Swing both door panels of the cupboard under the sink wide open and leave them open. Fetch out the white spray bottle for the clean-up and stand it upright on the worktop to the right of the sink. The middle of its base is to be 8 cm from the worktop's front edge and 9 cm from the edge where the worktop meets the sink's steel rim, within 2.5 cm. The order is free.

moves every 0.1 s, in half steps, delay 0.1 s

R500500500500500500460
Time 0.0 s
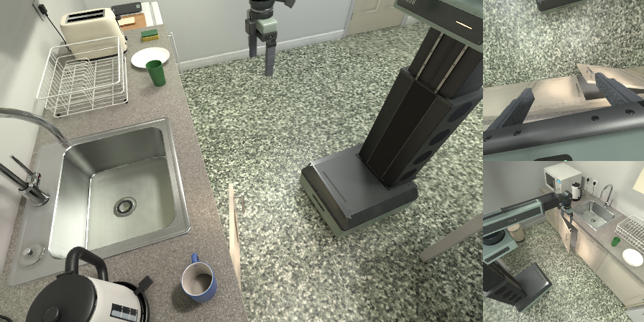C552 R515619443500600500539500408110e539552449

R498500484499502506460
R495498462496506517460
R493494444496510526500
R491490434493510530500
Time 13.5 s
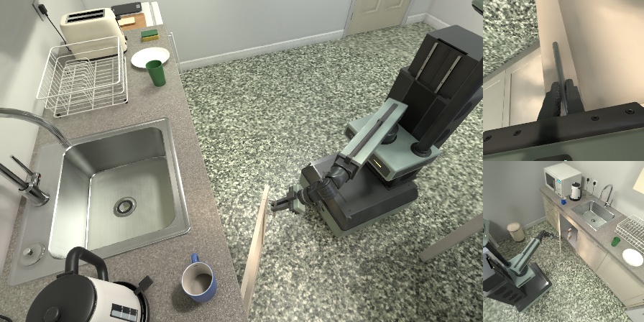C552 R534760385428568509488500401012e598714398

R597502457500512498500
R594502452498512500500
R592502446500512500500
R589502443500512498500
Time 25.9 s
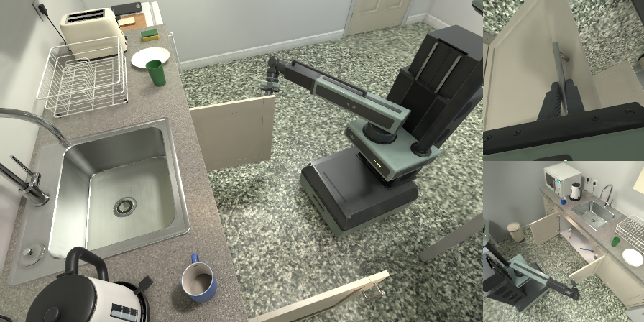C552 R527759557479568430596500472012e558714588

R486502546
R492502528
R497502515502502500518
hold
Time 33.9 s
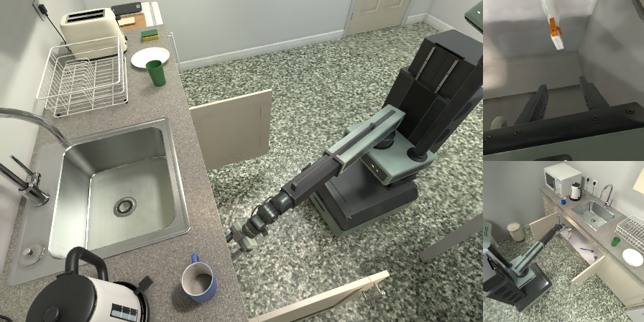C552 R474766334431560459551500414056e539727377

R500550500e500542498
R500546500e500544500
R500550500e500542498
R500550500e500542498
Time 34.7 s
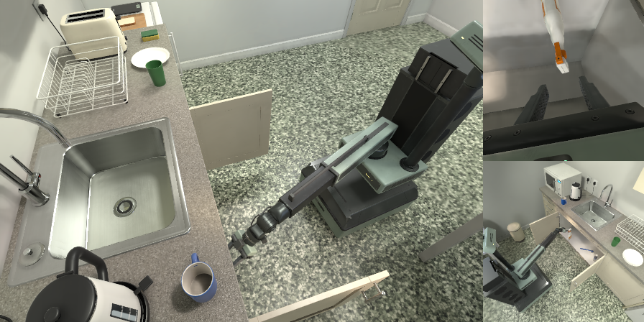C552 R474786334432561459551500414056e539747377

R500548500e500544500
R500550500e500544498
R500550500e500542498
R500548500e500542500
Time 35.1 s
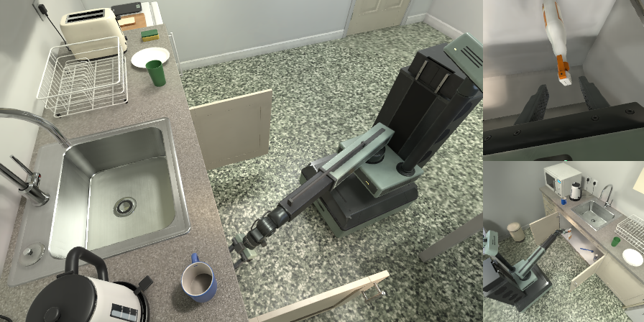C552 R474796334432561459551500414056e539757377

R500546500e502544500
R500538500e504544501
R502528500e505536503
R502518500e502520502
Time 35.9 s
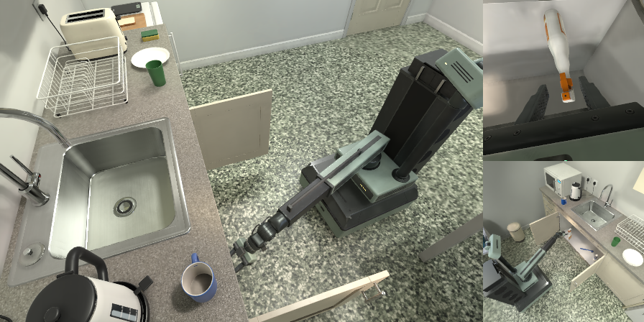C552 R474807334431559459551500414056e540767377

R478500486
R455500473500498500500
R438500463
R431498458500498500500
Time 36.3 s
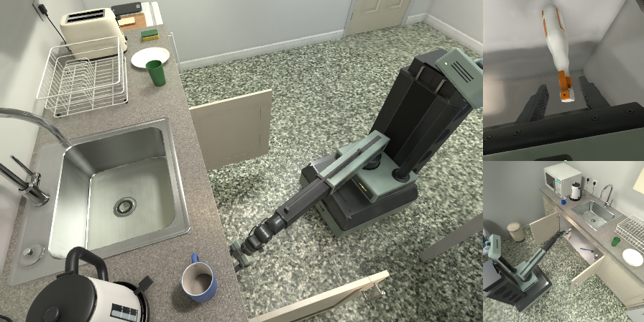C552 R468807330431559458552500415056e532767372

R431498458500498500500
R436498463500498500500
R451496472500498500500
R465496481
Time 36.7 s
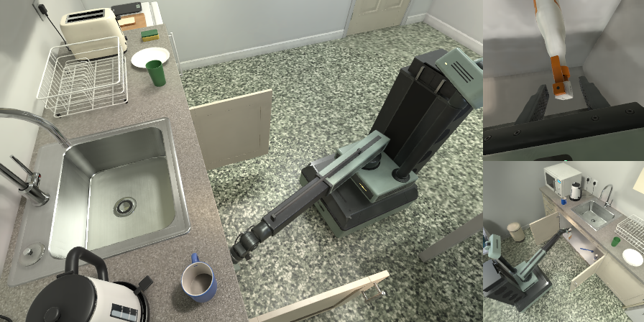C552 R453807321432560457553500415056e518767364

R479498488
R490500494
R498498498
R500498500498498502460
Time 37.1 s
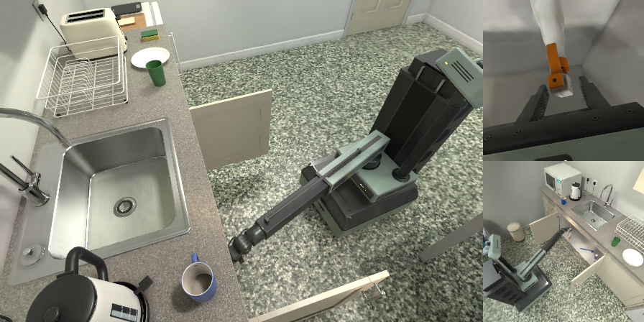C552 R449807319432560457554500416056e515766362

R500500500500500502460
R500500500500500500460
hold
hold
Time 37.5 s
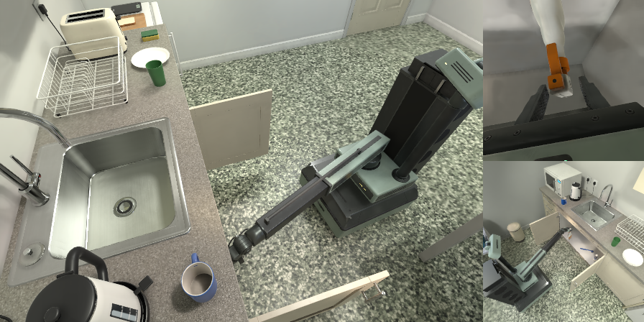C552 R449807319432559457554500416055e515767363

R500498500500500500460
R500498500500500500476
hold
hold
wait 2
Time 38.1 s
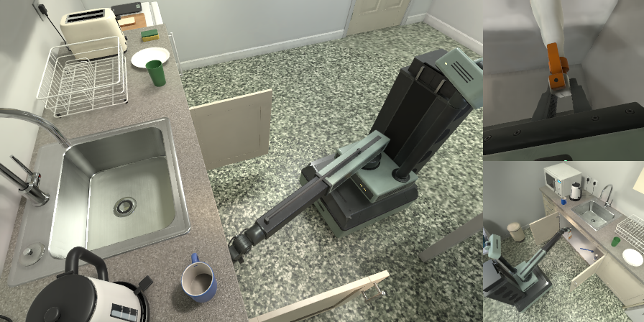C552 R449806319432559456554500416024e515767363

hold
R500494500e500494500
R500480500e500480500
R500462502e500466500
R502452502e502458502
R502450502e504458501
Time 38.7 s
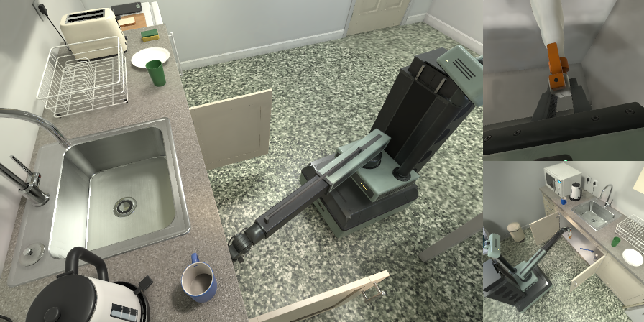C552 R449802319432559457554500416024e515761363

R502462502e502470500
Re500488500
hold
hold
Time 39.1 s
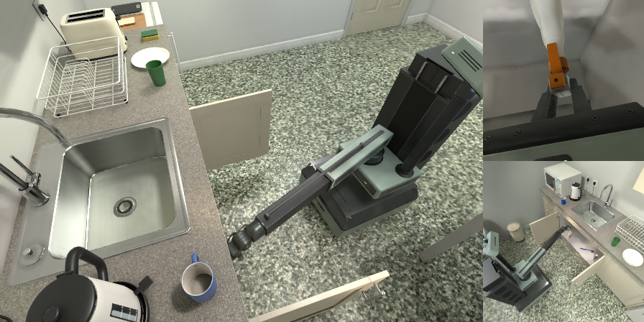C552 R449796319432559457554500416024e515756363

hold
R509494514
R519494530500502500500
R526496550500504500500
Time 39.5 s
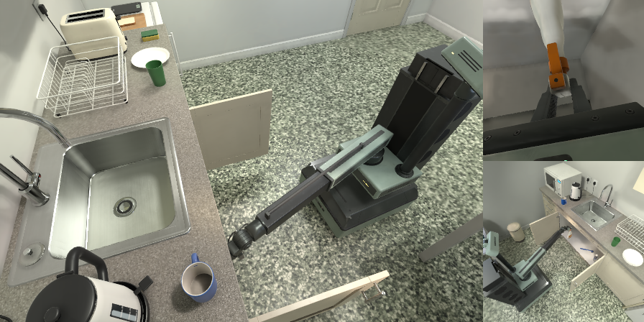C552 R451796322432559457554500416024e517756366

R527496564
R525496582500504502500
R522496597500508502500
R518498607500508502500
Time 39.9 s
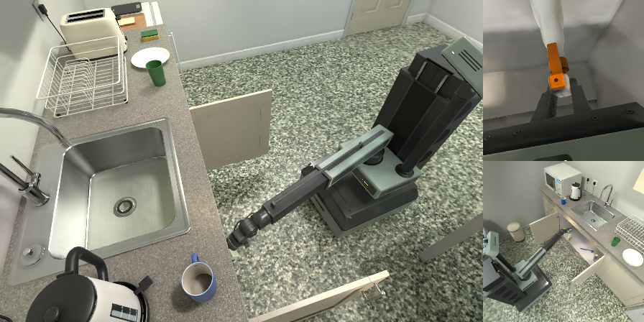C552 R456796340430560460550500414024e524756380

R513498610498508500500
R507496613498510502500
R503496612498512502500
R499496613500512500500
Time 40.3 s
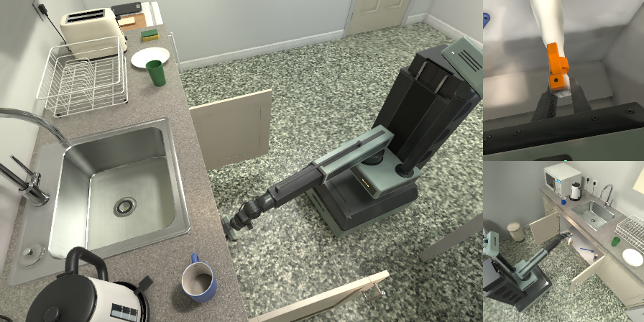C552 R458796364428559464544500410024e528756400

R497496613500512500500
R495496614500512502500
R495498612500512502500
R495498612498512502500
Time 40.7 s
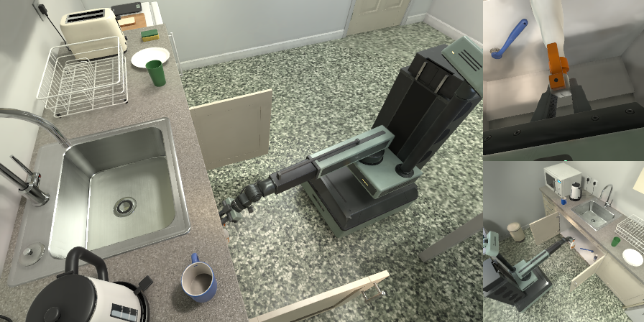C552 R457796389425560471536500407024e530756418

R495496614498512502500
R495496614500514500500
R497496613500514500500
R497496613500514500500
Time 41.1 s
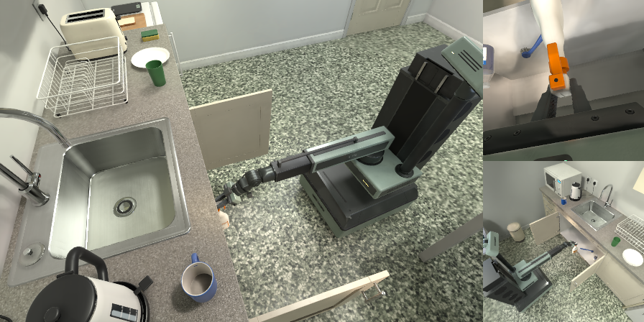C552 R456796414423560478527500404024e532756436

R497496613500514502500
R499498613500514502500
R499496613498514502500
R501496613498514502500
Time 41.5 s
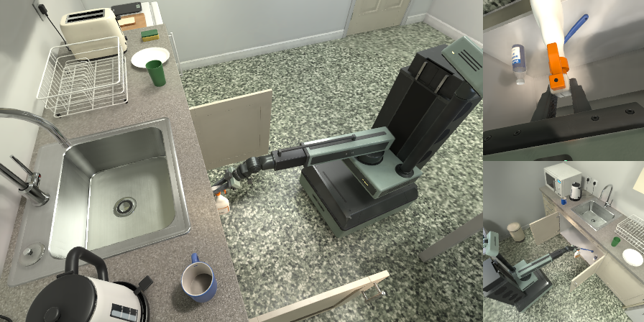C552 R455796439421559486517500402024e533756453

R503498612500514502500
R506498607500512502500
R507496601500512500500
R507496587500512500500
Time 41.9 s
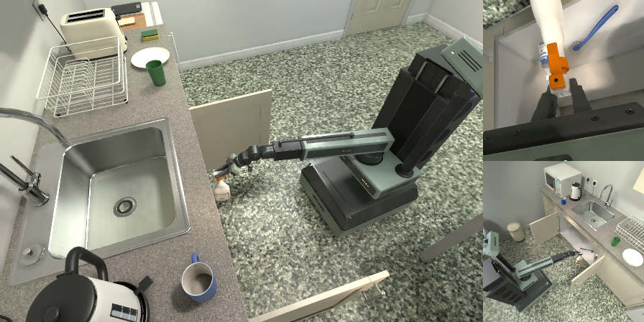C552 R456796463420559493508500400024e535756469

R508498570500510502500
R506496552498508502500
R504496536
R504496519500502500500
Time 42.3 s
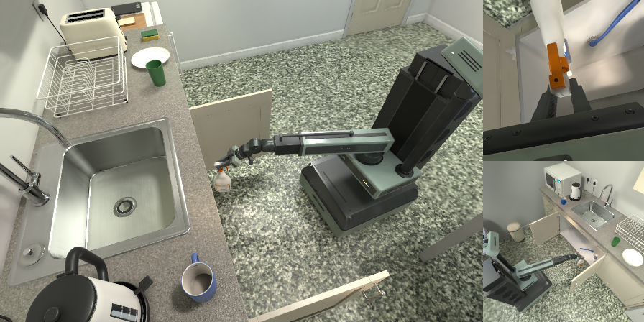C552 R457796475419559498503499400024e536756477

hold
hold
hold
hold
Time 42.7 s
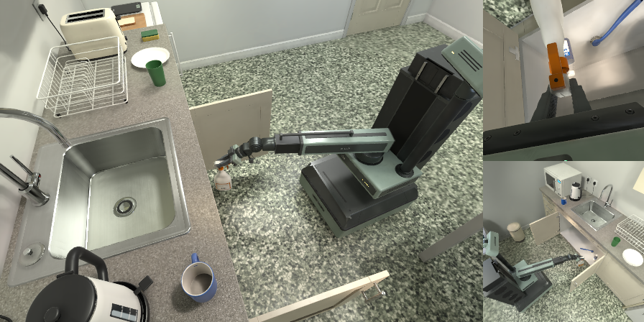C552 R457796476419559498502500400024e536756478

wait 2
R500490500
R500482500
R502476500e504482499
R502470500e504476499
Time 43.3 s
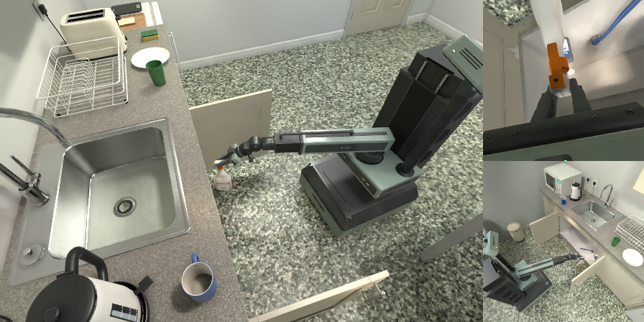C552 R457793476419559498502500400024e536754478

R502462500e504468499
R502454502e504460499
R502448502e506458501
R502442500e508456500
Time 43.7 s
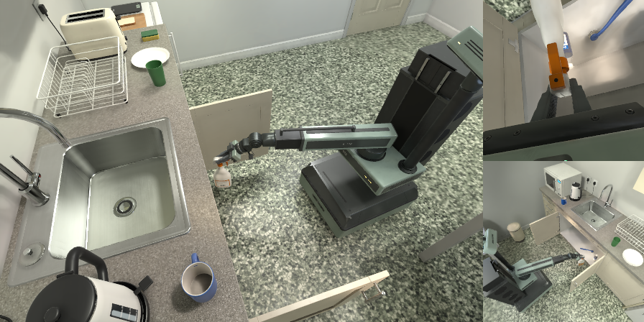C552 R457784476419559498502500400024e536745478

R502440500e508456498
R502440500e508458500
R502446500e504458499
R502446500e502458500
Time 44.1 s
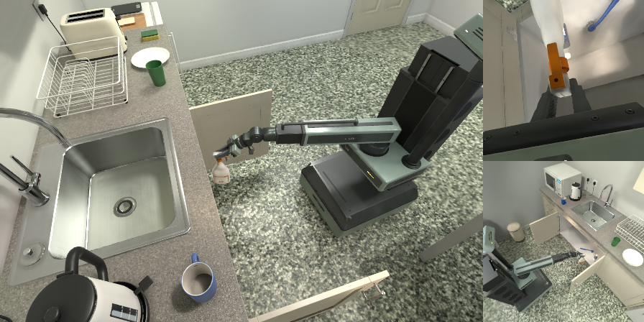C552 R457773476418557498502500400024e537735477

R500446500e502456500
R500446502e502458500
R502448502e502456500
R502448500e504456499
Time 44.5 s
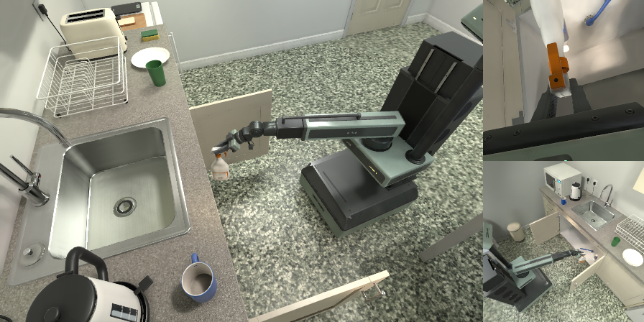C552 R457764476418557498502500400024e537725478

R502446500e504458499
R502444500500500498500e504456499
R502444500e504456499
R502446500e504456499
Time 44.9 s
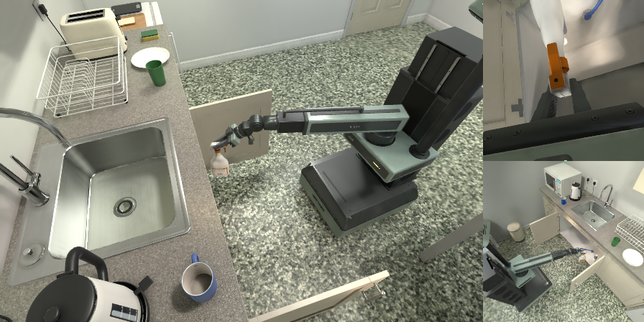C552 R457753476418557498502500400024e537715478

R502446502e504456499
R502448502e502456500
R502448500e502456500
R502448500e502456500
